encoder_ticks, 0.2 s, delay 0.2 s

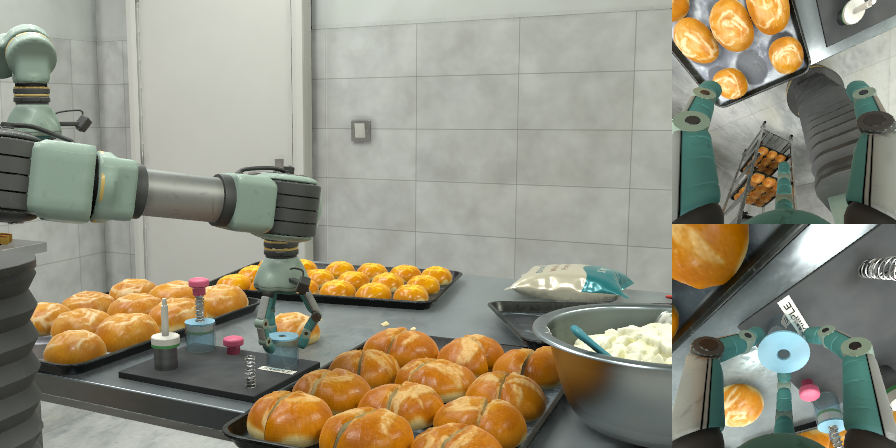R joints 78 43 -84 77 -130 102 72, 574 -317 60, 0 0 -100, -34 94 0, 51, tips 0 -33 146, 29 17 146, -29 17 146. L joints 113 27 -89 103 -107 119 -52, 444 90 320, 0 0 -100, 0 -100 0, 142, tips 0 82 147, 71 -41 147, -71 -41 147. Torso joints 378. Camera -732 -966 456, 91 38 -13, 39 -92 -1
2935,2541,1087,2925,570,3213,2864,51,0,-33,146,29,17,146,-29,17,146,3337,2352,1035,3220,827,3397,1453,142,0,82,147,71,-41,147,-71,-41,147,378

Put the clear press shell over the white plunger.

3005,2545,1081,2991,573,3292,2893,36,0,-22,143,15,9,142,-15,8,142,3337,2352,1035,3221,827,3397,1453,142,0,82,147,71,-41,147,-71,-41,147,378
